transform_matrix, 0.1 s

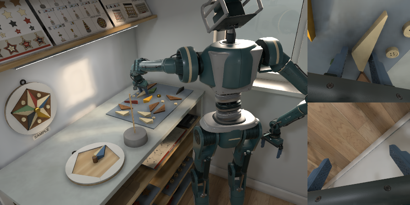R 39 -334 630, 0 2 -100, 95 33 1, 110. L 601 413 888, 28 -24 -93, 65 76 0, 40. Base. Camera -1056 490 1700, 87 -8 -48, -13 -99 -8
right matrix: -0.325 0.946 0.002 0.039 0.945 0.325 0.018 -0.334 0.017 0.008 -1.000 0.630; gripper: 0.110
left matrix: -0.705 0.654 0.275 0.601 0.607 0.757 -0.243 0.413 -0.368 -0.004 -0.930 0.888; gripper: 0.040
base: 0.000 0.000 0.000

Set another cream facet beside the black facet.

right matrix: -0.326 0.945 0.003 0.039 0.945 0.326 0.018 -0.334 0.017 0.008 -1.000 0.630
left matrix: -0.698 0.659 0.281 0.601 0.614 0.752 -0.239 0.413 -0.369 0.006 -0.929 0.883; gripper: 0.036
